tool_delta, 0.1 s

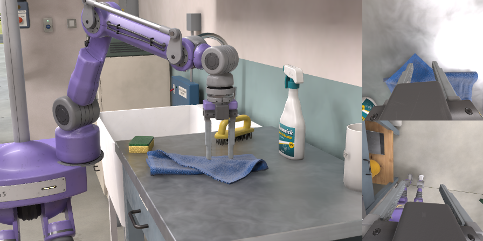R -460 217 1025, 0 100 0, -94 0 -34, 80. L 90 364 1156, 0 100 0, -100 0 -8, 44. Camera 1324, 0 23 97, 100 2 0

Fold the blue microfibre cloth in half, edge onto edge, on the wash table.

R500500500 L521483498500501509500
